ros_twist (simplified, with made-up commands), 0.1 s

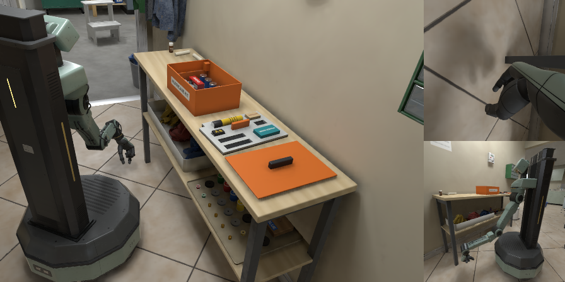R 566 102 112, -54 -39 -75, 84 -19 -51, 23, tips 19 27 149, 20 85 150, 8 52 90, -13 48 80. Base. Camera -915 -961 1471, 80 26 -55, 34 -94 6

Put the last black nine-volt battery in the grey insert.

twist: {linear: {x: 0.000, y: 0.000, z: -0.091}, angular: {x: 0.00, y: 0.00, z: 0.00}}
gripper: {position: 0.023}
thumb: {thumb_x: 0.000, thumb_y: 0.000, thumb_z: 0.000}
index: {index_x: 0.000, index_y: 0.000, index_z: 0.000}
middle: {middle_x: 0.000, middle_y: 0.000, middle_z: 0.000}
ring: {ring_x: 0.000, ring_y: 0.000, ring_z: 0.000}
cmd_vel: {linear: {x: 0.000, y: 0.000}, angular: {z: 0.00}}
